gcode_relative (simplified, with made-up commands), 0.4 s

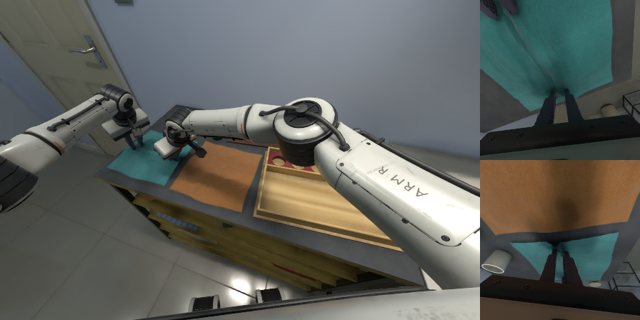R 604 213 18, 38 41 -83, -73 68 0, 16. L 684 376 17, 28 30 -91, -74 68 0, 22. Base. Camera 147 -8 471, 67 -6 -74, -9 -100 0

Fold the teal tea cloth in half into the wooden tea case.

T1 G91 G1 X0.5 Y-0.1 Z0.0 A0.1 B-0.2 C0.0 S6.9
T2 G91 G1 X-0.4 Y0.7 Z0.0 A0.0 B-0.1 C-0.2 S10.3
